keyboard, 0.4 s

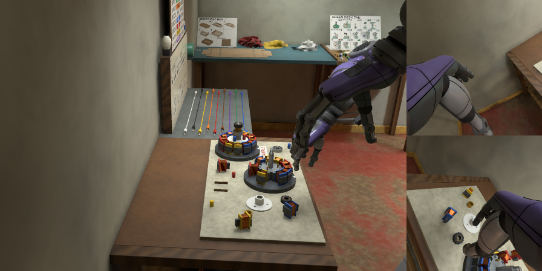R 299 545 1061, -7 99 7, -87 -2 -49, 25, tips 15 19 125, 15 75 125, 7 44 74, -10 40 66. L 225 269 628, 0 100 0, 100 0 0, 96, tips 15 12 123, 21 -106 124, 4 -106 125, -13 -107 122. Base. Camera 684, 0 39 92, 100 -1 0

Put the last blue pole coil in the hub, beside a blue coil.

R> a32 f48 s65 i8 q1 j5
